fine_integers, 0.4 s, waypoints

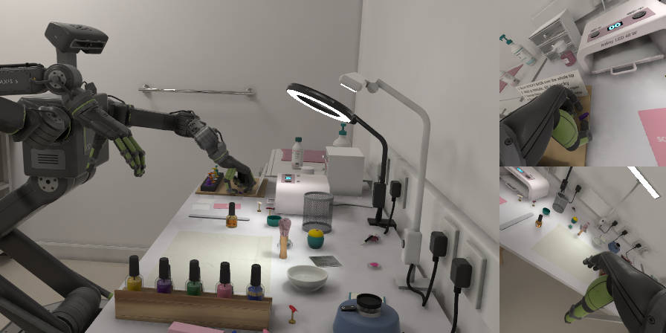R 343 -478 203, 0 0 -100, 100 0 0, 96, tips 15 -12 123, 21 106 124, 4 106 125, -13 107 122, -28 104 102. L 569 86 5, 9 -12 -99, -89 -46 -3, 10, tips 18 -29 106, 18 -64 108, 6 -43 74, -10 -40 66, -21 -39 60. Base. Camera 741 -1560 455, -9 97 -21, 100 9 3
34263,-47764,20300,-22194,-22201,-15,9600,1494,-1203,12306,2111,10564,12424,395,10633,12532,-1255,10668,12163,-2815,10435,10223,56926,8587,480,26268,-16031,2181,976,1755,-2911,10626,1774,-6437,10781,625,-4336,7449,-970,-4035,6625,-2145,-3907,5991,0,0,0

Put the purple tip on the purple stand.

34259,-47741,20312,-22204,-22212,-13,9600,1492,-1200,12307,2112,10562,12425,393,10631,12533,-1256,10665,12164,-2816,10434,10224,56966,8558,249,26607,-15518,2194,871,1746,-3159,10611,1771,-6193,10784,622,-4338,7460,-970,-4034,6632,-2125,-3909,6001,2,11,-1
